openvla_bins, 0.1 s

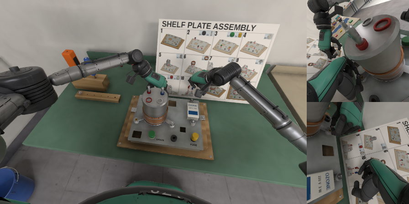R 216 -58 633, 26 46 85, -56 -64 52, 10, tips 18 29 107, 17 65 108, 6 44 74, -10 40 66, -22 39 59. L 22 -23 635, 1 62 79, -97 -17 15, 3, tips 18 -33 106, 19 -59 108, 6 -44 68, -10 -41 61, -21 -40 55. Base. Head 8 48. Camera 558, -1 -62 -78

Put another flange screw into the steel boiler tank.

128 128 128 128 128 128 28 128 128 128 128 128 128 128 128 128 128 128 128 128 128 128 128 128 128 124 139 122 0 128 128 128 128 128 128 128 128 128 128 128 128 128 128 128 128 128 128 128 128
